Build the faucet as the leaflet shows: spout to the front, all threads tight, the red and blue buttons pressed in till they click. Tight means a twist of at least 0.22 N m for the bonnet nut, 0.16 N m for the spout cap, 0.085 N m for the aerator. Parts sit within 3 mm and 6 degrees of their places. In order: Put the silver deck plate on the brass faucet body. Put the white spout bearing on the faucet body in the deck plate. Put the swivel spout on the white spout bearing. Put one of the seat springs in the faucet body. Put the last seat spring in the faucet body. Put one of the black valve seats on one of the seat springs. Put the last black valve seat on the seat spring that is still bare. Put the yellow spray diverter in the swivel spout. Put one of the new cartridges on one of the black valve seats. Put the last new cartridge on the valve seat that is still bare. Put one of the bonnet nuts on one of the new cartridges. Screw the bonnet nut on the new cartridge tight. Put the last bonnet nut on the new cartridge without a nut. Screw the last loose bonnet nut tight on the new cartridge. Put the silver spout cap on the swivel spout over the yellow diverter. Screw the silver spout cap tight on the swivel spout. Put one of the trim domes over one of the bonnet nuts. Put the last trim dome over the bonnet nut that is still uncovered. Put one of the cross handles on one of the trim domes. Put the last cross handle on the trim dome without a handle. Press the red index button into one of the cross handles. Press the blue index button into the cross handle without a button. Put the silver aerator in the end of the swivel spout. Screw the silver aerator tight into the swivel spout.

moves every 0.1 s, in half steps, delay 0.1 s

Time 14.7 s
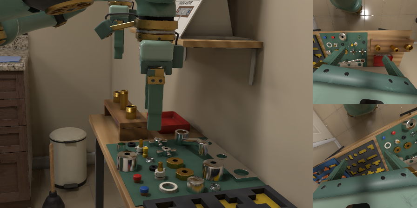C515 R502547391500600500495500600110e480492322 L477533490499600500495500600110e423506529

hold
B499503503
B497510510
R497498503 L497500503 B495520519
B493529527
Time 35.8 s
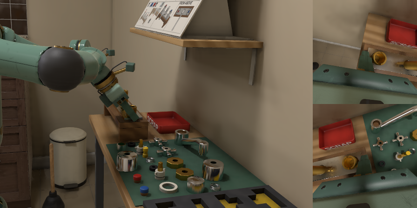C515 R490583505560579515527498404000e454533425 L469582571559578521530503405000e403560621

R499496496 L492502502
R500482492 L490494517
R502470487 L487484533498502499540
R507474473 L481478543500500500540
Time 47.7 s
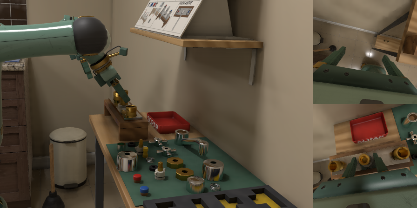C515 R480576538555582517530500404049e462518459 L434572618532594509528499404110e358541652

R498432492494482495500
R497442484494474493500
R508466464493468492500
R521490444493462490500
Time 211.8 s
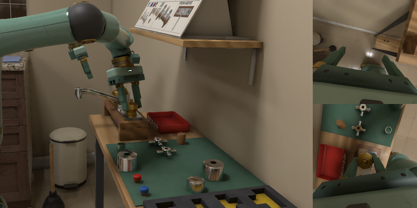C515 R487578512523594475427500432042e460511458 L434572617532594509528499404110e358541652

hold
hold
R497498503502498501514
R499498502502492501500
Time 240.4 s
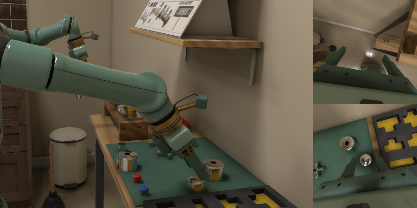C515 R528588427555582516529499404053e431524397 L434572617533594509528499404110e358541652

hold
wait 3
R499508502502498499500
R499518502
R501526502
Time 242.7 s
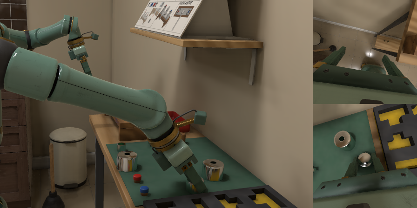C515 R528596427555582517529500404039e433527399 L434572618533594509528499404110e358541652

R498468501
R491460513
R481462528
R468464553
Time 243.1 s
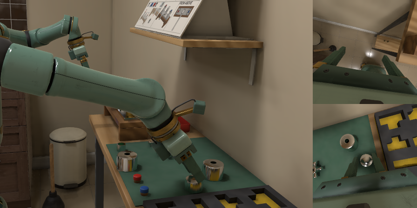C515 R527590429555582517529500404040e432525397 L434572617533594509528499404110e358541652

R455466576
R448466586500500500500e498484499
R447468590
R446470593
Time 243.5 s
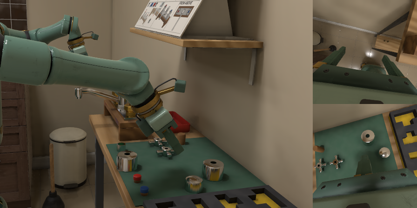C515 R519584443555582517529500404000e429523396 L434572618532594509528499404110e358541652

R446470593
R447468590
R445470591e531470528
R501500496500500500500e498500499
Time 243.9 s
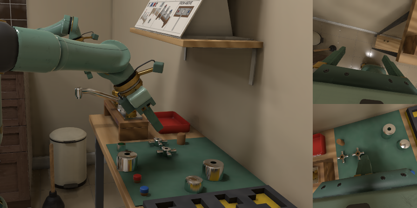C515 R505576466555582517529500404000e432520399 L434572618532594509528499404110e358541651

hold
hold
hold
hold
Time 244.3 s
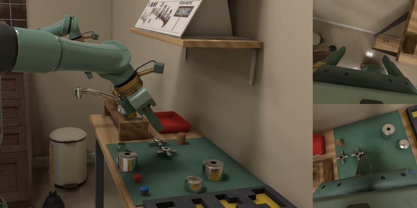C515 R507577463555582517529500404000e432520398 L434572617532594509528499404110e358541652

R507504488
R514508475
R524514455
R535518440
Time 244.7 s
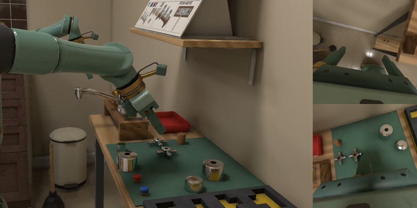C515 R508578461555582517529500404000e432520398 L434572617533594509528499404110e358541652

R540522430
R543524425500500500540
R542524423500500500540
R541522426500500500540
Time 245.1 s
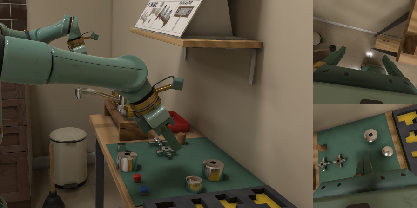C515 R518584444555582517529500404015e429523396 L434572617533594509528499404110e358541652

R537520435500500500522
R530516445
R520510463e506498505
R514506475e506496505
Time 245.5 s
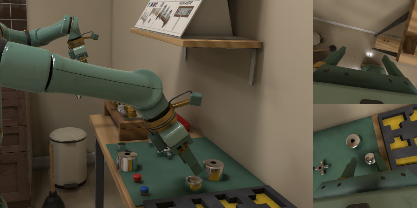C515 R526588430554582517529500404053e430525396 L434572618533594509528499404110e358541652

R506502486
R502502493
hold
hold
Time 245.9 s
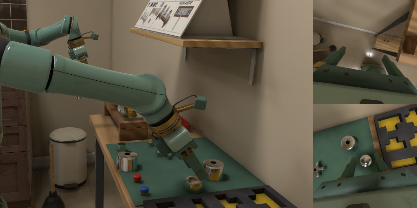C515 R528589428555582517529500404053e431525397 L434572617532594509528499404110e358541652

hold
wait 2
R496506501
R495514504
R496524501
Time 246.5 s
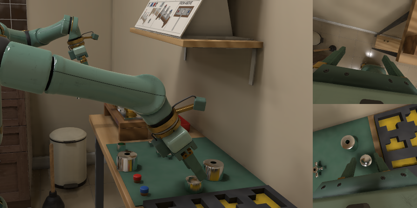C515 R527590428555582517529500404053e431525397 L434572618533594509528499404110e358541652

R500530500
R500526500
R498518501
R498508501
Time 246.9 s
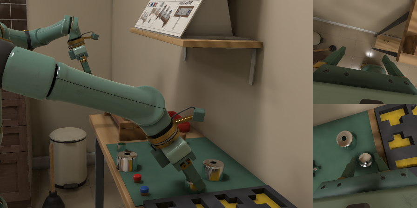C515 R527596428555582517529500404053e432526398 L434572617532594509528499404110e358541652

hold
R499500498
R499500498500500500460
R498500501500500500460
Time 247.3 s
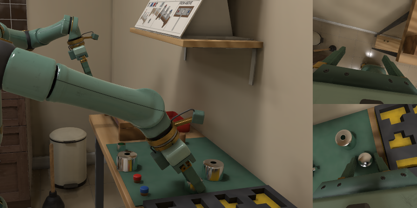C515 R527596428555582517529500404053e432527398 L434572618533594509528499404110e358541652

R498500501500500500460
hold
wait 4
R500484500
R499468502
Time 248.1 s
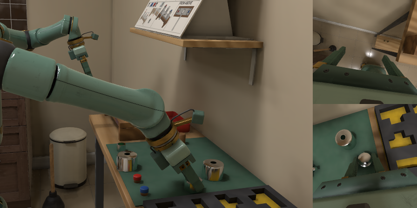C515 R527596428555582517529500404039e432527398 L434572618533594509528499404110e358541652

R491460513
R482460530
R468462553
R455464574
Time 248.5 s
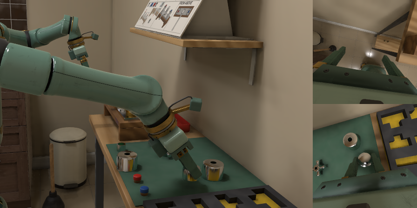C515 R525589431555582517529500404039e430525396 L434572617532594509528499404110e358541652

R450466585
R449468590500500500500e506482505
R448470592
R446470593
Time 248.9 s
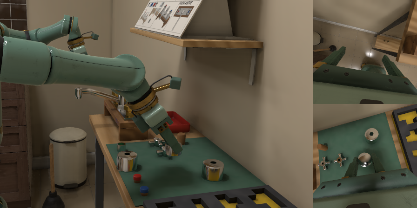C515 R516583447555582517529500404039e429523396 L434572618532594509528499404110e358541651

R445470591
R447468590
R448470592e538468537
R450470592500500500500
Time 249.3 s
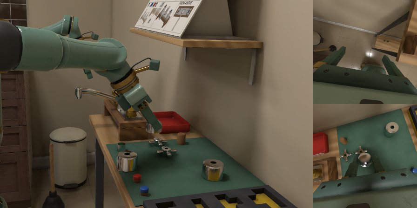C515 R504576467555582517529500404039e434519400 L434572618532594509528499404110e358541651

R450470592
R449470590
R450470592
R450470594e542460579
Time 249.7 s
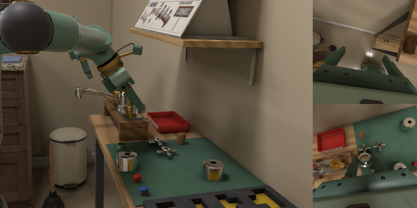C515 R492568490555582516529500404039e444511412 L434572618532594509528499404110e358541652

R450472594e538458587
R450476594e533462592
R453480595e529468598
R455484594e522472598
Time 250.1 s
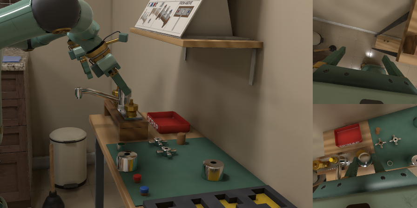C515 R482563508555582516529500404039e452502431 L434572618532594509528499404110e358541651

R461492588
R466498577
R476502555
R485504534
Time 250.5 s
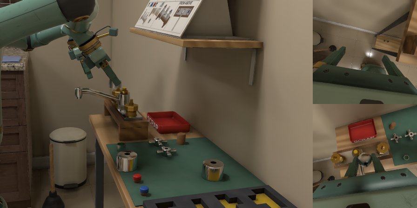C515 R473560528555582516529499404039e456498453 L434572618532594509528499404110e358541651

R492502517
R496498507
R499498502
hold
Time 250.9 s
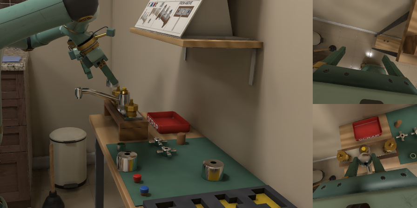C515 R470561535555582517529500404039e456498458 L434572618532594509528499404110e358541651

hold
hold
hold
R507500502
R516500506
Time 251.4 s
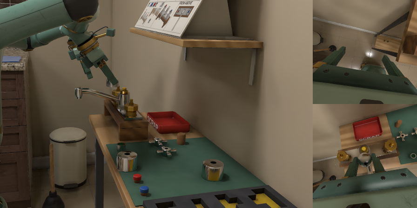C515 R471561536555582517529500404039e456498458 L434572618533594509528499404110e358541651

R529500508
R538502510
R534502509
R523500506
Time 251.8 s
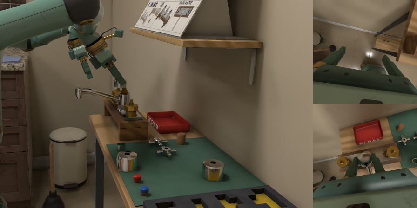C515 R478562538555582516529500404039e457500459 L434572618532594509528499404110e358541651

R509498504
R502498499
hold
R498498499501500502500
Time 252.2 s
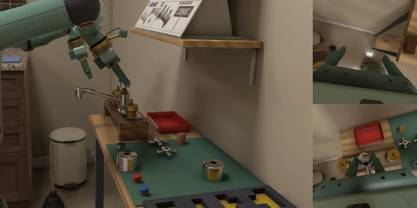C515 R480562538555582517529500404039e457501459 L434572618533594509528499404110e358541651

R498498501
hold
R500500500
R500502500
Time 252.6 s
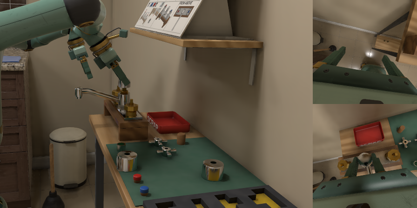C515 R480562538554582517529500404039e457501459 L434572618532594509528499404110e358541651

R500506500
R498508501
R498508501
R499508498
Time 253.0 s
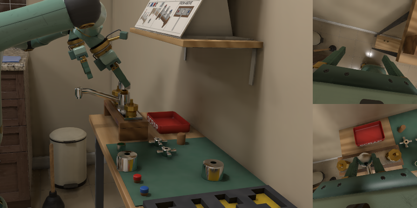C515 R480563538555582517529500404039e458502459 L434572618532594509528499404110e358541651

R499508498
R499508498
R498506501
R500504500
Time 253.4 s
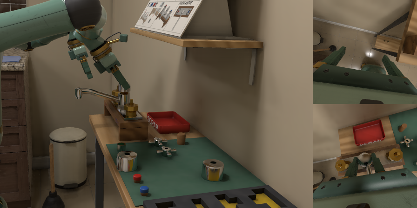C515 R480566538555582517529500404039e458503460 L434572618533594509528499404110e358541651

hold
R500498500
hold
hold
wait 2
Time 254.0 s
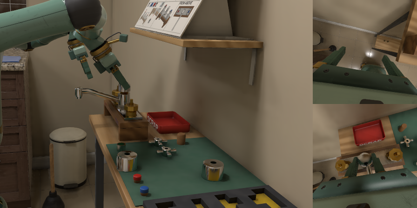C515 R480566538555582517529500404039e458503460 L434572618533594509528499404110e358541651

hold
R499500498500520500500
R499500498500542500500
R499500498500564500500
R499500496500582500500
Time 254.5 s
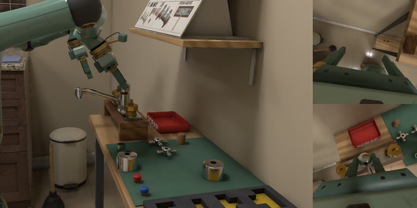C515 R480566538557582504507500400039e458502465 L434572618533594509528499404110e358541651

R499500496500590500500
R497500497500590500500
R497502497500590500500
R498502499500588500500
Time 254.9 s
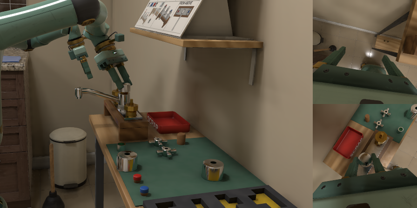C515 R480565537547582467443500418039e453501483 L434572618532594509528499404110e358541651

R496502499500572500500
R498502501500550500514
R497504503500524500512
R499504502500498500500
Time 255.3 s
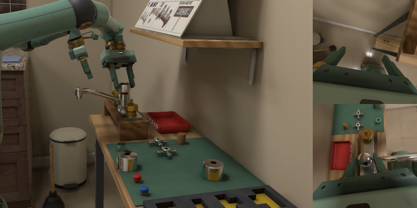C515 R479566537526582449411500454053e449505496 L434572617532594509528499404110e358541651

R498500501499474498500
R500498500499454498500
R502498499497424497500
R504498501496396495500
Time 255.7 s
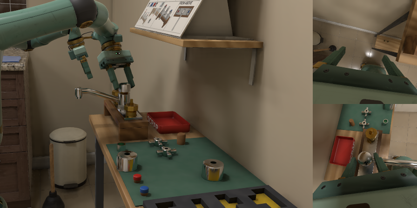C515 R479566537539581457426500433051e450504493 L434572618533594509528499404110e358541651

R502498501498386494500
R501498502499384496500
R499498502501384496500
R497500503502384493500
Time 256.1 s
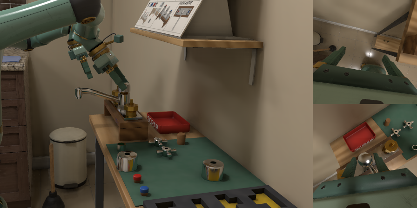C515 R480566538562579503505500400051e456500472 L434572618533594509528499404110e358541651

R497500503503384495500
R497500503503386497500
R498500501503398497500
R498498501506414498460
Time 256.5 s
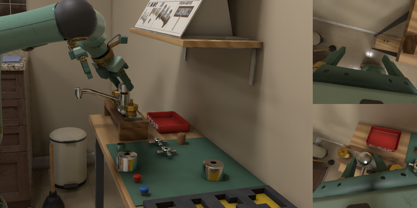C515 R479566539540576551579499439051e458508443 L434572617533594509528499404110e358541651

R501498502506440498460e492514465
R502498499504468501460
R502500499500506500490
R502500499500540500490
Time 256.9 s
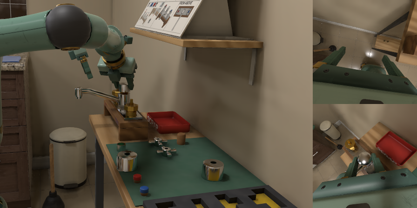C515 R479566539518574564596500473040e456512434 L434572617533594509528499404110e358541651

R504502499500566500490
R504502499500586500500
R504502499501596502500
R504502499501606502500e508462627
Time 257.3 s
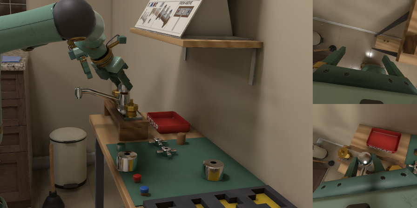C515 R479566539545574549574499433040e457508442 L434572618533594509528499404110e358541651

R503502497502614501500
R503504497502618501500
R503504495502618501500
R501504496502618499500
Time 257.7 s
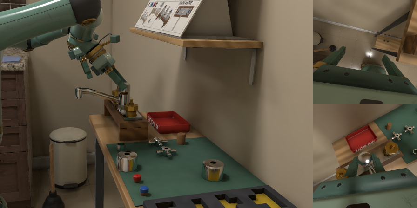C515 R480566538566574491488499401040e456501472 L434572618533594509528499404110e358541651

R499504496502614499500
R499504496501602498500
R498504499501582498500
R498504499502552499500
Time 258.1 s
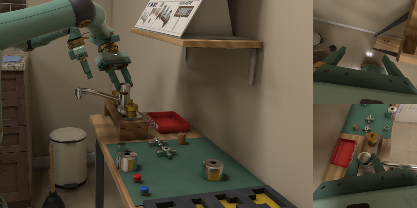C515 R479566537543574449424499435040e448504497 L434572618532594509528499404110e358541651

R498504501502524499500
hold
R500504500502504499500
hold
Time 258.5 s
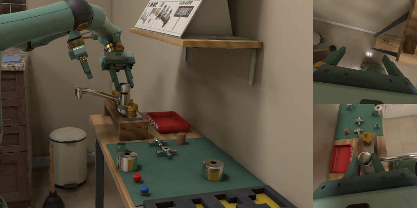C515 R479566537530574440411500455040e445506502 L434572617533594509528499404110e358541651

hold
R498504501500498500514
R499504502500492500511
R499504502500476500500
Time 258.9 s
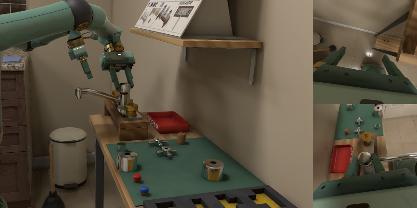C515 R479566537531574440411500454052e445506502 L434572618533594509528499404110e358541651

R498498501502454499500
R501496498502424499500
R502498501500398500500
R501500504500386500500
